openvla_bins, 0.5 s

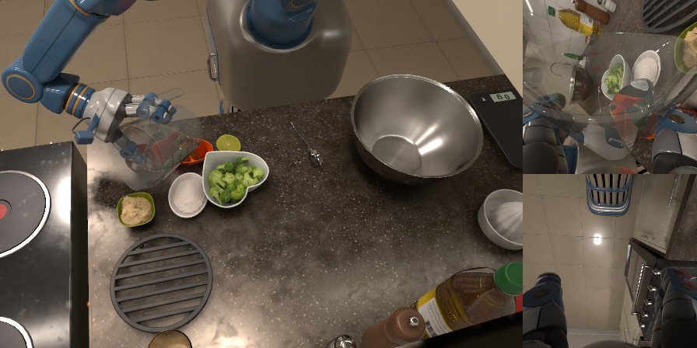R -376 -444 829, -5 52 85, 22 84 -50, 115, tips 0 -72 116, 15 70 117, -15 70 117. L -206 -71 768, 86 45 25, -50 64 58, 105, tips 0 67 118, 15 -62 118, -15 -59 118. Camera 752, 5 -52 -85

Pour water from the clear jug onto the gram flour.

128 128 128 128 128 128 255 128 128 128 128 128 128 128 128 128 127 128 129 129 129 128 199 128 128 128 128 128 128 128 128 128
